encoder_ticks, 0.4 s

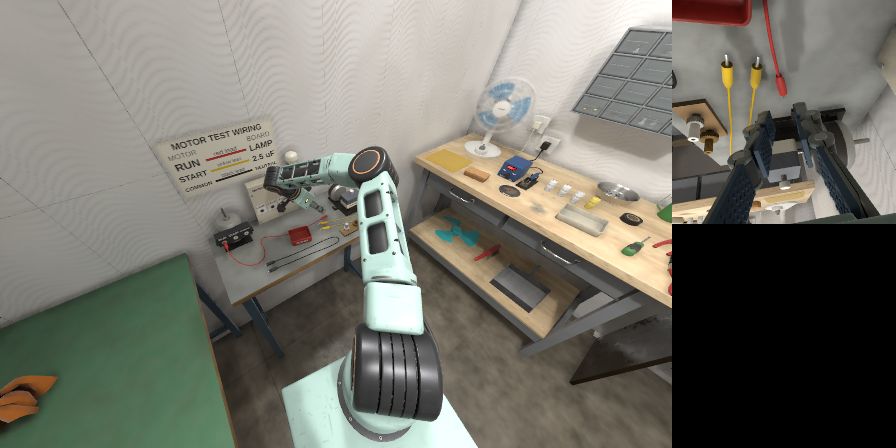R joints 31 74 61 79 -102 82 120, 673 -131 80, 20 -57 -80, 94 34 0, 24. Torso joints 398. Camera -7 101 716, 64 -29 -72, -42 -91 0
2397,2890,2736,2951,892,2978,3411,24,398

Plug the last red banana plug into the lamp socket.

2382,2931,2726,2903,871,2976,3423,24,399
